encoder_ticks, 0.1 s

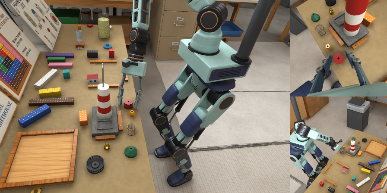R joints 50 54 49 136 57 -11 46, 420 91 28, 26 41 -87, 85 -52 1, 57. Torso joints 377. Camera 643 755 644, -32 -70 -64, -94 34 9
2622,2659,2611,3601,2697,1919,2568,57,377

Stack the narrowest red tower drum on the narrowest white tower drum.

2625,2662,2615,3602,2696,1913,2572,28,377
